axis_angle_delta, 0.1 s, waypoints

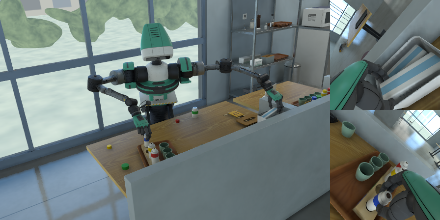R 617 -141 95, 7 4 -100, 91 41 8, 23, tips 15 28 124, 24 66 125, 7 66 125, -10 43 56, -22 42 51. L 450 737 106, -7 16 -98, -91 -41 0, 38, tips 15 -20 124, 24 -73 125, 7 -73 126, -10 -43 56, -22 -42 50. Base. Camera 2165 -190 913, -92 10 -39, 13 99 -6

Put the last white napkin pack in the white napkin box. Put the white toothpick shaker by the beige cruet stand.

right position: 0.0 0.1 -2.2; gripper: 0.9; thumb: 0.0 1.0 -0.2; index: -0.2 -0.6 -0.1; middle: -0.1 -0.5 -0.2; ring: 0.0 0.0 0.0; little: 0.1 -0.1 0.1
left position: 0.3 0.1 0.3; rotation: -0.91 -0.40 -0.10 0.1; gripper: 4.0; thumb: 0.0 0.1 0.0; index: 0.0 -0.1 0.0; middle: 0.0 -0.1 0.0; ring: 0.0 0.0 0.0; little: 0.1 0.1 0.1
base: 0.0 0.0 0.0
